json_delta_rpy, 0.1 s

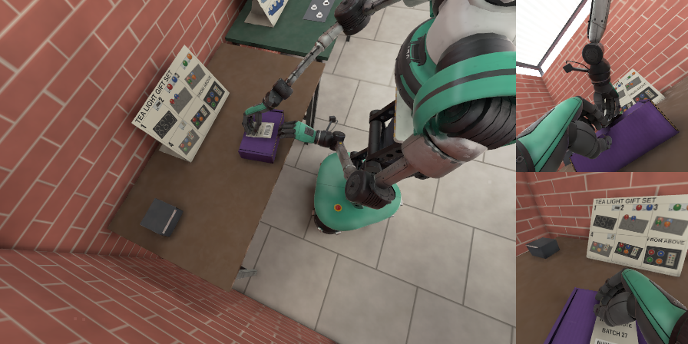R 553 57 921, 7 62 -78, 100 -10 2, 6, tips 15 37 124, 21 58 126, 4 58 125, -13 60 122, -30 57 109. L 420 21 899, 85 -1 -53, -53 4 -84, 19, tips 15 -30 124, 21 -63 125, 4 -63 125, -12 -64 122, -27 -67 110. Base. Camera 280 542 1784, 21 -33 -92, -96 -23 -14

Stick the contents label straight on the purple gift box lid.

{"right": {"grip": 0.07, "ring": {"ring_x": -0.2, "ring_y": -1.0, "ring_z": -0.2}, "little": {"little_x": 1.0, "little_y": -0.2, "little_z": 0.2}}, "left": {"position": {"x": 1.6, "y": -2.0, "z": -8.7}, "rotation": {"roll": -0.2, "pitch": 2.1, "yaw": 0.2}, "grip": 0.20}}
